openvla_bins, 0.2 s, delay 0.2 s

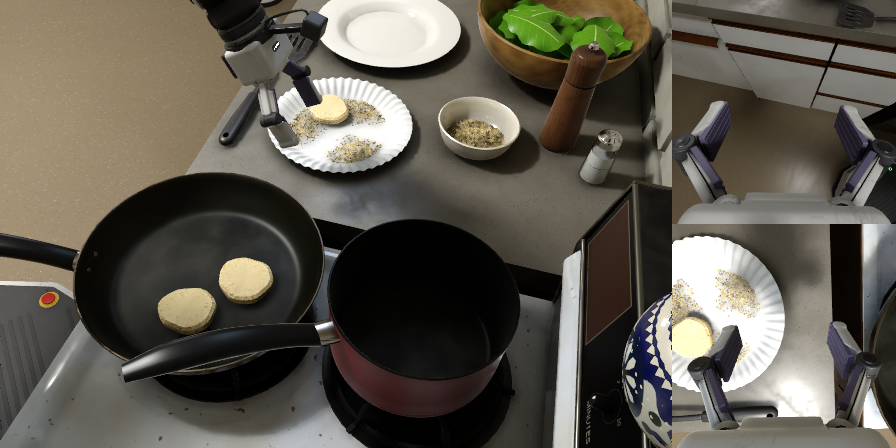R -47 -141 824, 45 69 56, -31 71 -63, 81. L -407 -619 1078, 77 41 48, -7 81 -58, 96. Camera 647, 2 -65 -76

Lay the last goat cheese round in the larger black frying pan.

136 109 159 127 131 130 216 128 128 128 128 128 128 255
